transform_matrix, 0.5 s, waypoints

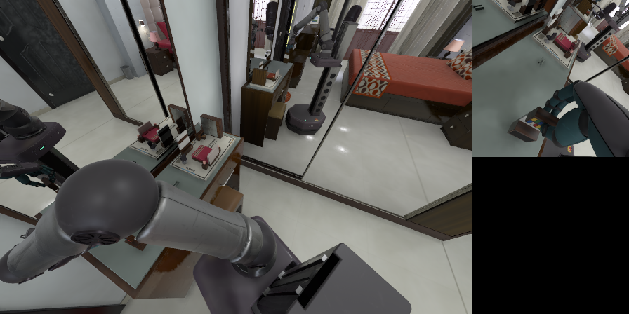R 382 324 178, 0 0 -100, 50 -87 0, 13, tips 15 33 124, 24 61 125, 6 62 125, -9 40 60, -21 39 54. Base. Head -38 48. Camera 3 108 775, 53 -41 -75, -61 -79 0
matrix: 0.866 0.500 -0.002 0.382 0.500 -0.866 0.001 0.324 -0.001 -0.002 -1.000 0.178; gripper: 0.013; thumb: 0.015 0.033 0.124; index: 0.024 0.061 0.125; middle: 0.006 0.062 0.125; ring: -0.009 0.040 0.060; little: -0.021 0.039 0.054
base: 0.000 0.000 0.000
head: -0.657 0.843

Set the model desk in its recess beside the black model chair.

matrix: 0.838 0.545 0.004 0.394 0.545 -0.838 -0.005 0.314 0.000 0.007 -1.000 0.186; gripper: 0.000; thumb: 0.017 0.054 0.116; index: 0.023 0.051 0.122; middle: 0.006 0.054 0.121; ring: -0.010 0.042 0.056; little: -0.021 0.040 0.052
head: -0.655 0.843
